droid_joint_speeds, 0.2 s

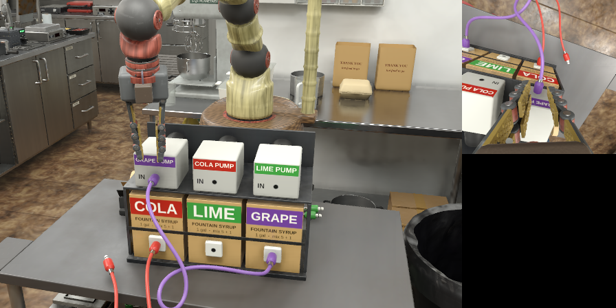R joints 2 35 12 61 -3 80 -25, 728 -34 311, -15 -5 -99, 41 -91 -1, 28. Torso joints 293. Base. Camera 1604 412 697, -89 -27 -38, -29 96 0

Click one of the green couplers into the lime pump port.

[-0.02, -0.45, 0.04, 0.32, -0.06, -0.09, -0.85, 0.79, 0.000, 0.000, 0.000, 0.00]
